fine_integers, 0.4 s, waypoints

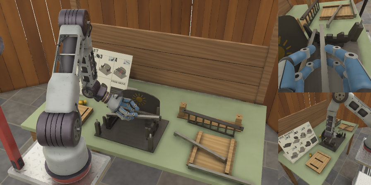R 666 -74 104, 16 -81 -57, -99 -13 -10, 20, tips 19 -28 146, 18 8 147, -18 10 147, -18 -15 144. Base. Camera -338 -549 1057, 74 32 -59, 38 -93 -4
66624,-7364,10362,17541,-16169,10117,1952,1857,-2764,14646,1842,788,14673,-1842,982,14678,-1842,-1508,14386,0,0,0

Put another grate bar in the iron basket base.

64437,-7239,10190,16333,-16568,7953,1961,1858,-2729,14647,1842,803,14612,-1842,-368,13989,-1842,-253,13889,0,5,0
